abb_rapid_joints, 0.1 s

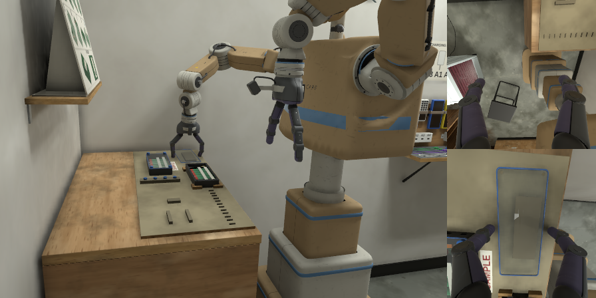R joints 103 52 -127 98 -69 -6 -46, 369 -455 24, 1 -21 -98, -100 -3 0, 93, tips 0 -55 146, 0 54 146. L joints 139 40 -112 136 -71 32 -86, 279 254 233, 0 0 -100, 0 -100 0, 126, tips 0 75 146, 0 -74 147. Torso joints 504. Base. Camera 608 942 413, -26 -93 -25, -96 26 4
T_ROB_R: MoveAbsJ [102.6,51.6,-127.5,98.3,-69.1,-5.8,-46.4], vmax, fine, tool0;
T_ROB_R: g_MoveTo 93.2;
T_ROB_R: Set_thumb [0.0,-55.4,146.0];
T_ROB_R: Set_index [0.0,54.4,146.2];
T_ROB_L: MoveAbsJ [139.0,40.0,-112.2,135.7,-71.1,32.1,-86.0], vmax, fine, tool0;
T_ROB_L: g_MoveTo 126.1;
T_ROB_L: Set_thumb [0.0,74.6,146.0];
T_ROB_L: Set_index [0.0,-74.1,146.5];
Set_torso [504.1];
Set_base [0.0,0.0,0.0];

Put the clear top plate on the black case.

T_ROB_R: MoveAbsJ [102.6,51.7,-127.5,98.4,-69.0,-5.9,-46.4], vmax, fine, tool0;
T_ROB_R: g_MoveTo 81.5;
T_ROB_R: Set_thumb [0.0,-49.4,146.0];
T_ROB_R: Set_index [0.0,48.4,146.2];
Set_base [0.0,-0.2,0.0];
